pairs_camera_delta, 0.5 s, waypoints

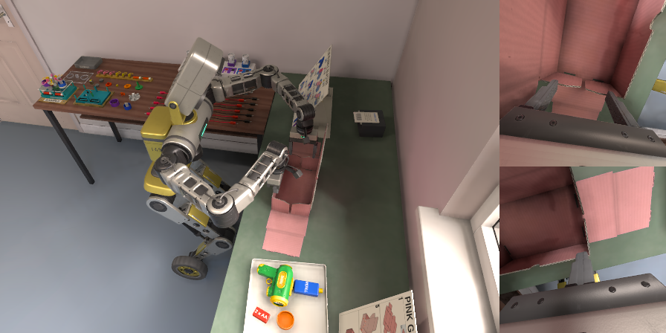R 102 90 1331, 4 68 73, -27 71 -65, 0. L 229 -57 1489, 4 75 66, -96 -15 22, 89. Base. Camera 1942, -5 -66 -75

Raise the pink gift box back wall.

R: position x=+1 y=+106 z=-57 rotation rx=-0.2 ry=-0.2 rz=+0.2 grip=+1 | L: position x=+0 y=+13 z=+17 rotation rx=+1.3 ry=-0.7 rz=+0.6 grip=-3 | base forward=+0 left=+0 turn_left=+0.0
